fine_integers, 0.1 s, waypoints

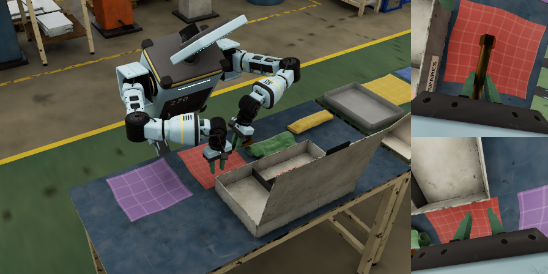R 554 -115 86, 0 0 -100, 0 -100 0, 35. L 467 34 81, 0 -31 -95, -100 1 0, 22. Base. Camera 1679 -842 1272, -68 41 -61, 52 86 -1
55388,-11506,8574,-31413,-29,13,3497,46702,3407,8124,20408,-20566,3316,2173,0,0,0

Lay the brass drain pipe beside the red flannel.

55375,-11445,8591,-31423,-23,2,3497,46690,3534,8223,20469,-20461,3377,16,0,-3251,14
